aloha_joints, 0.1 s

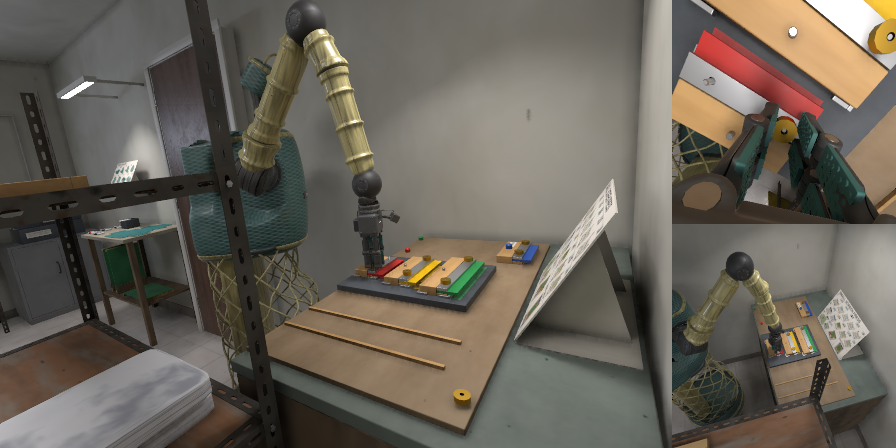R joints 148 16 -20 133 -9 -12 -5, 491 -419 82, 0 0 -100, -20 -98 0, 23. Torso joints 675. Camera 563 -1425 404, -17 97 -19, 98 15 -12
[2.580, 0.275, -0.354, 2.317, -0.149, -0.212, -0.094, 0.20, 0.675]

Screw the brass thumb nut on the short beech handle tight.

[2.566, 0.238, -0.376, 2.315, 0.086, -0.213, 0.158, 0.00, 0.676]
